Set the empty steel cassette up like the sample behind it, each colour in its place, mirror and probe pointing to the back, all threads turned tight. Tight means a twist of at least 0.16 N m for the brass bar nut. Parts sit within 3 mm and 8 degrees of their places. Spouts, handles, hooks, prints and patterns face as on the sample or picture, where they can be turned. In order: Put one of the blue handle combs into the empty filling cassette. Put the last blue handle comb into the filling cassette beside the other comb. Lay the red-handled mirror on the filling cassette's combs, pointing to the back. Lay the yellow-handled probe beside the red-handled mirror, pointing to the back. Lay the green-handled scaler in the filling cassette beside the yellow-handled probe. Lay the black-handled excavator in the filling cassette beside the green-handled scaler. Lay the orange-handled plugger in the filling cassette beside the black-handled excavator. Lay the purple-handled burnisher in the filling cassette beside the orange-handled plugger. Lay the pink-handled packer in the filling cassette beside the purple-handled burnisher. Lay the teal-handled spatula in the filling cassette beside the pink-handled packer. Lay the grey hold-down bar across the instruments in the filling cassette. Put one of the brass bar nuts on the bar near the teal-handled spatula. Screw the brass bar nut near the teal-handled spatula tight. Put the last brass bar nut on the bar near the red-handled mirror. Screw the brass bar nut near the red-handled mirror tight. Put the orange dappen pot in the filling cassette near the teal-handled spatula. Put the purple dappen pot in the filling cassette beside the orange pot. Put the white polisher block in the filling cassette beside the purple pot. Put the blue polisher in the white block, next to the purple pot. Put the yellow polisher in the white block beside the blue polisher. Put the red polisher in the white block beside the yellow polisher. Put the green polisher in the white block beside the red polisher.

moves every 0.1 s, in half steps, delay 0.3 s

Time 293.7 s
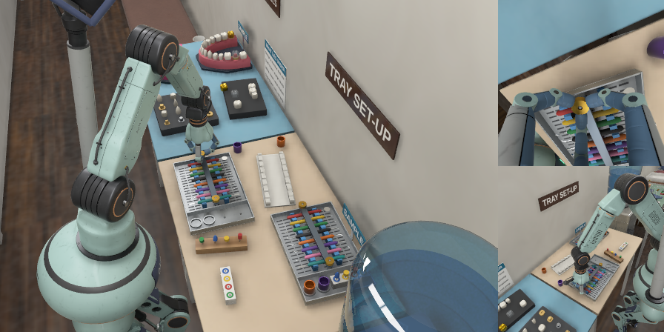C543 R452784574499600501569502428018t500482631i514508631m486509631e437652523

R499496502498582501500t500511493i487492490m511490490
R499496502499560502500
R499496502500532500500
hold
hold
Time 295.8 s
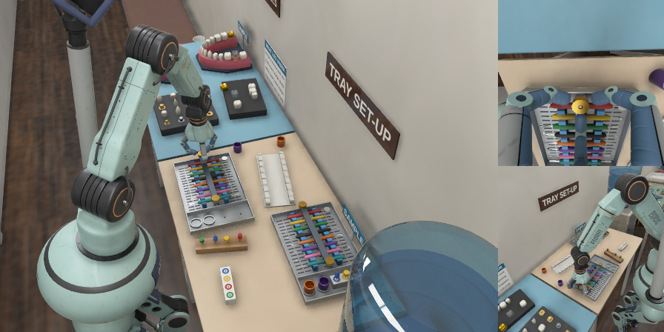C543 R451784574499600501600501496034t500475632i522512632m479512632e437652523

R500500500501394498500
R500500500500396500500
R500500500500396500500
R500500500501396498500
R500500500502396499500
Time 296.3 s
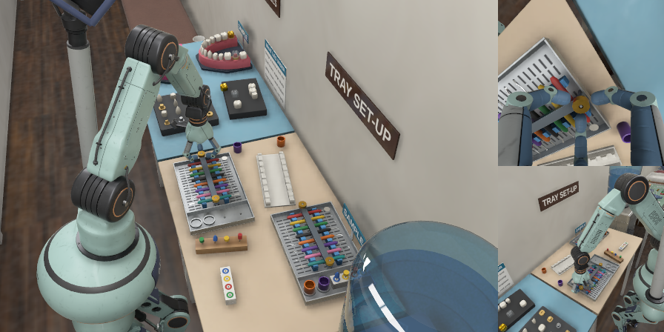C543 R451784574499600500559500581034t500475632i522512632m479512632e437652523

R500500500500396500500
R500500500501396498500
R500500500501396498500
R500500500500396500500
R500500500500396500500
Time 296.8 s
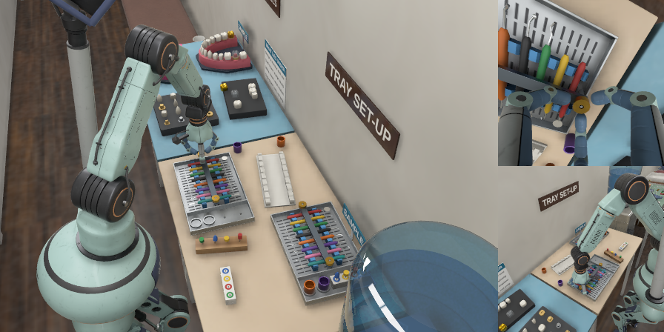C543 R452784574499600500465500594034t500475632i522512632m479512632e437652523

R500500500502396499500
R500500500502396499500
R500500500501396498500
R500500500501396498500
R500500500500396500500
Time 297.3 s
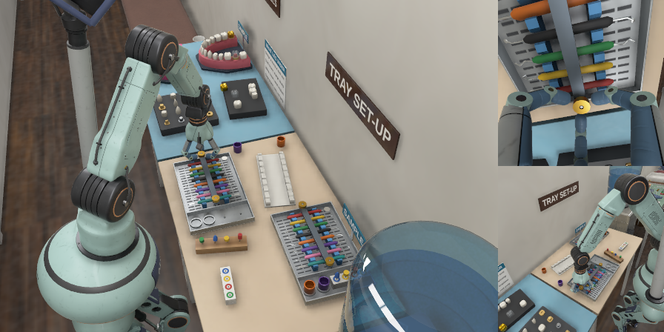C543 R451784574499600501403499523034t500475632i522512632m479512632e437652523

R500500500500396500500
R500500500502398499500
R500500500502418499500
R500500500500442500500
R500500500500470500500
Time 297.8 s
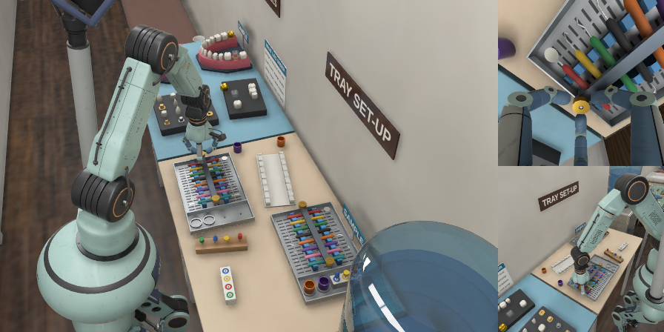C543 R451784574499600500427500432034t500475632i522512632m479512632e437652523

R500500500500490500500
hold
R500500500500500500500
Rt500506500i496498500m504498500
R500502500500504500500
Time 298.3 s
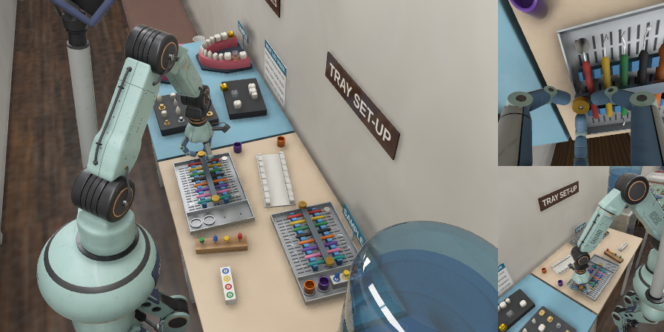C543 R451784574499600501456500410034t500475632i522512632m479512632e437652523

R500502500500510500500
R500502500500526500500t500503500i496498500m504498500
R500500500500546500500t500503500
R498500499500572500500t500498500i500500501m500500501
R500500500499594502500t500506495i490495493m510494493
R500500500499602502500t500514490i481489484m519488484
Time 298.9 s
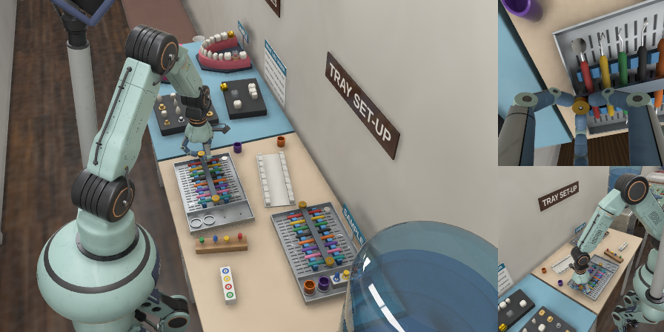C543 R451784574499600501443500418022t500481632i517510632m483510632e437652523

R500500500499606502500t500518487i477487479m523486478
R502498501499604502500t500515489i481488483m520487481
R502498501499606502500t500514491i483489486m518488484
R502496501498606501500t500513492i484489487m516488485
R502496501498604501500t500512493i485490488m515488487
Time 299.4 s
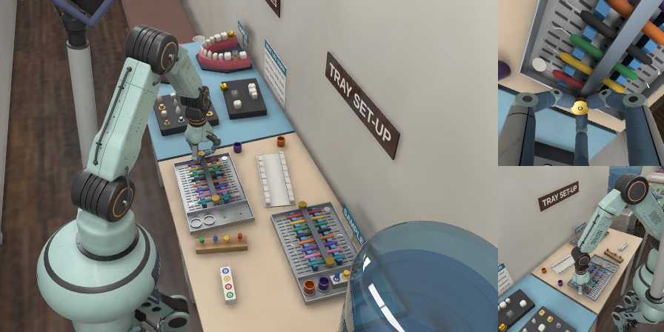C543 R451785574499600501400499492017t500483630i513508630m487509631e437652523

R502498499500604500500t500511493i486490488m514488487
R501498498500606500500t500510494i487491490m513489489
R501498498499606502500t500509494i488491490m512489489
R501498498499606502500i488492491m512490490
R501498498499606502500i489492491m511490490
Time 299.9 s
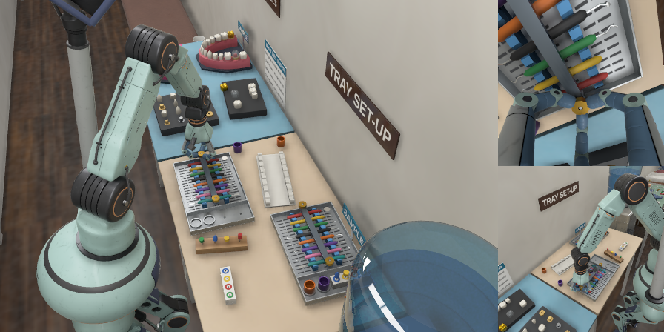C543 R451785574500600501438499579017t500483631i514508631m487509631e437652523

R501498498499604502500
R501498498499604502500
R501498498499600502500
R499498498500582500500
R499498498500562500500
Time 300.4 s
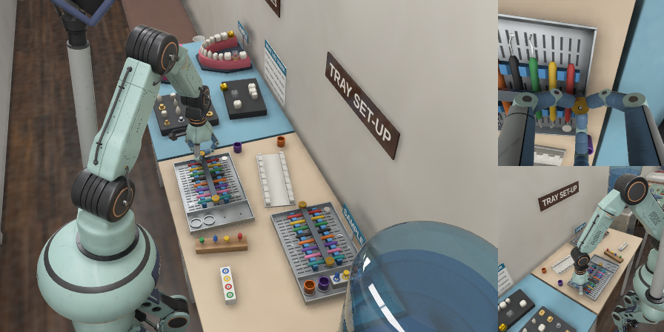C543 R451785575499600500532500595017t500482631i514508631m486509631e437653523

R499498498500550500500
R499498498500546500500
R499498498500544500500i488492491m511489490
R499498498500544500500
R499498498500544500500
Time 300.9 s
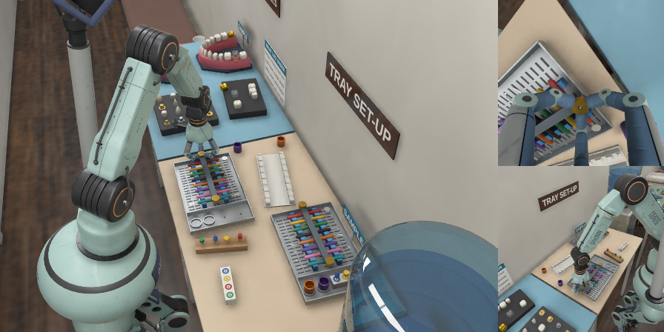C543 R452785574499600501583500555017t500482631i514508631m486509631e437652523

R498498499500544500500
R498498499499546502500
R498498499500542500500
R500500500501484498500m510487489
hold
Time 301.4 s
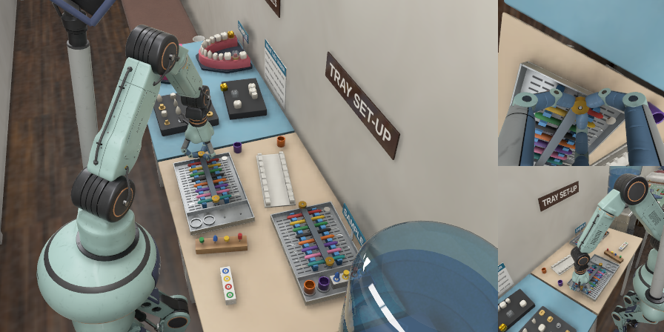C543 R452785574499600500599501517018t500482631i515507631m487510631e437653523

hold
hold
hold
R498500499500508500500t500512493i487492490m512488489
R498500499500518500500i487491490
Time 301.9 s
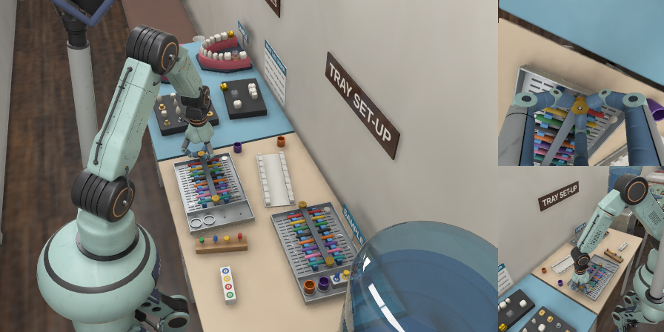C543 R452785574499600501598500519017t500482631i514508631m486508630e437653523

R498498499500522500500
R498498499500522500500
R498500499500522500500i486493490
R498500499500522500500
R498498499500516500500
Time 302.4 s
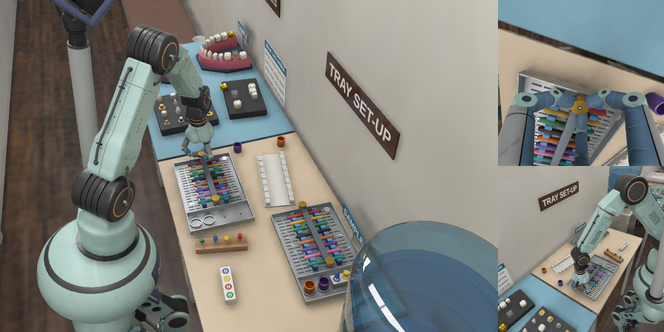C543 R452785574499600501600501505017t500482631i515507631m487509630e437653523

R500498500500510500500
R500500500500510500500
R498500501500510500500i486494491m510485489
R498498501500508500500
R500498500500508500500
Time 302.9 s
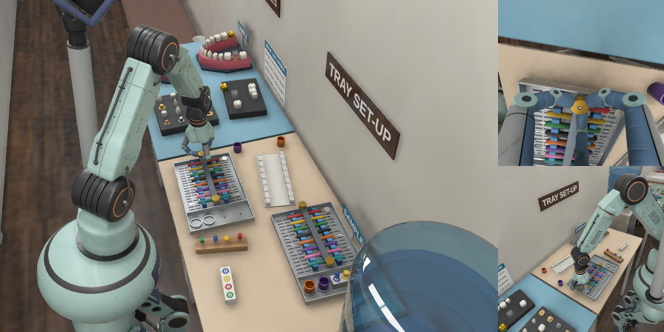C543 R452785574499600501600501492017t500482631i515507631m487509630e437653523

R498500499501508498500
R498500501501508498500
R499500502500508500500
R499500502500508500500
R500500500500498500500
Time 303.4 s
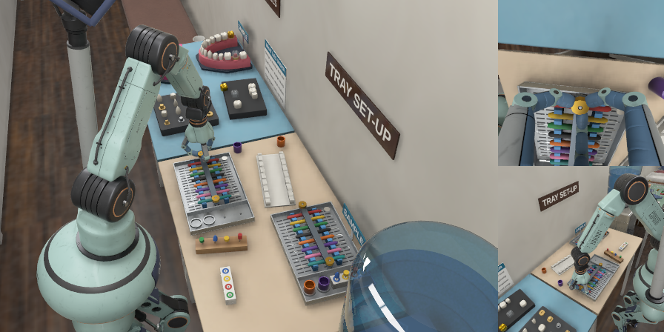C543 R452785574499600501599501486017t500482631i515507631m487509630e437652523

Rt500512492i487495491m509484489
hold
hold
hold
Rt500509495i490496494m509491492
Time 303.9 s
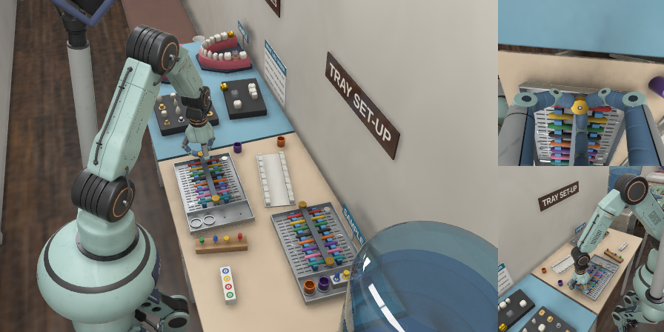C543 R452785574499600501599501486018t500482631i515507631m487509630e437652523

Rt500503498i496499498m503496498
Rt500499500i501500500m499500500
Rt500497500i502501500m497501500
Rt500495500i504502500m496501500
Rt500493501i506505501m492503501
Rt500496501i505505501m492503501
Rm495502501
hold
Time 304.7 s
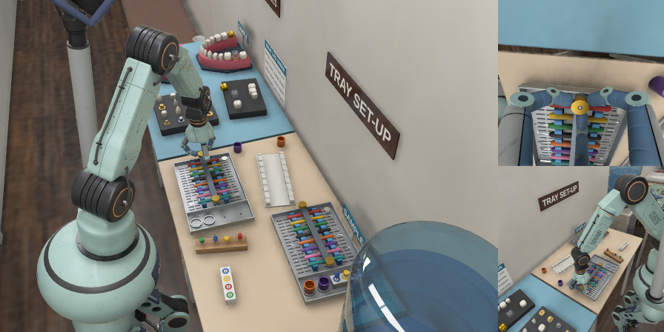C543 R452785574499600501599501485028t500476631i519509631m483511631e437652523

Rm499500501
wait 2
R500484500m499500502
R504466501
R520452502m500500501
R536450504m500500499
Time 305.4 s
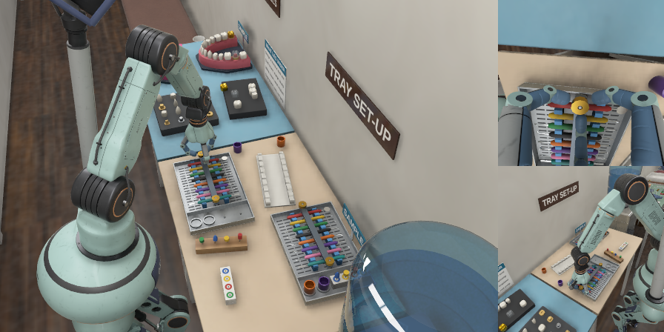C543 R452784574499600501599501485035t500474632i523513632m478513632e437652522

R534460504
R524474503
R512488503
hold
hold
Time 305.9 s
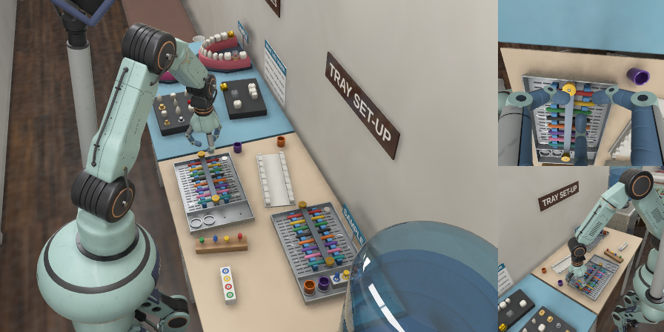C543 R458773575499600501599501485036t500474632i523513632m477513633e437648517

hold
Rt500498503i502501503m498501503
Rt500486511i512507511m488507511
Rt500468516i529517516m471517516
Rt500456511i539523511m461523511
Rt500459503i535521503m465520503
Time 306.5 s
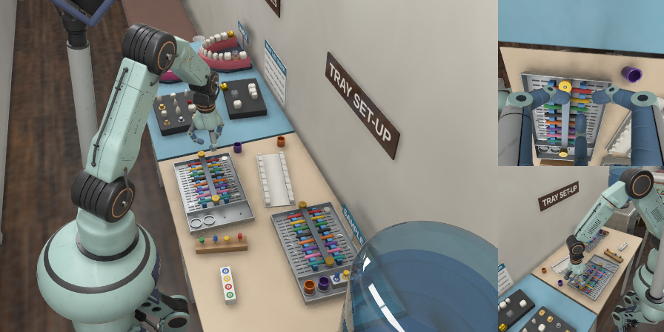C543 R459772575499600501599501485044t500470637i526515636m474515637e437648517

Ri522513498m478513498
Rt500489498
hold
hold
R502498501t500512500i490494500m510494500
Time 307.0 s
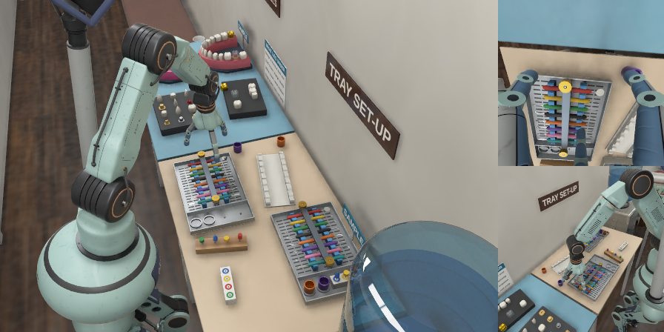C543 R459772575499600501599501485142t500419647i570540647m430541647e437648517

R506494502t500513500m511494500
R513494504t500511500i490494500m509495500
R521494506t500507499i491495499m508495499
R528496510t500505500i490495500m509495500
R535498514t500505500i490494500m509495500
R543500517t500506500i490494500m510494500
